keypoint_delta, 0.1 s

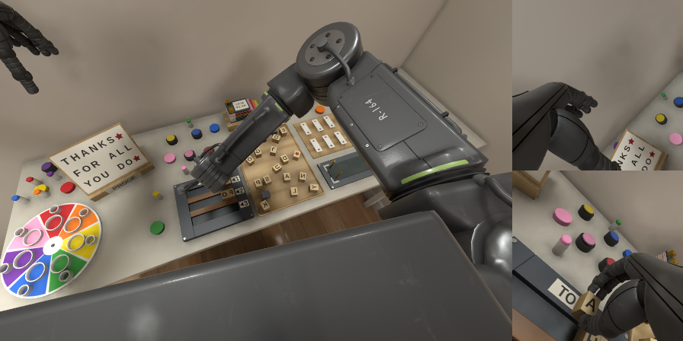R -140 545 283, 0 100 0, -36 0 93, 25, tips 13 20 105, 20 57 106, 6 57 106, -8 34 55, -17 33 50. L -345 197 297, 0 100 0, 22 0 -98, 81, tips 13 10 103, 18 -89 104, 3 -90 105, -11 -90 102, -24 -88 86. Base. Head -13 61. Camera 590, 0 88 48, 100 0 0

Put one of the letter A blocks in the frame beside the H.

R500500500498499504501499495t500501499i499498499m500499499r500499499l500500500 L500500500500500500500500500
